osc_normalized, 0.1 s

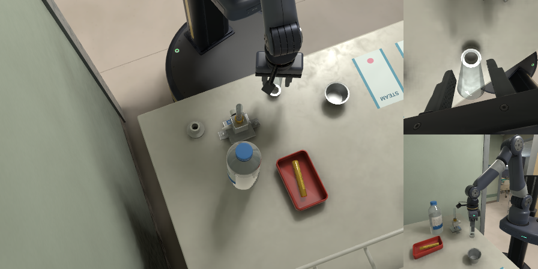R 423 -153 71, 0 1 -100, -64 -77 -1, 47. Camera 794 -548 1222, -30 13 -95, 57 82 -7

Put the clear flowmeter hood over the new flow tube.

[-0.002, 0.001, -0.030, 0.000, 0.000, 0.000, 0.15]
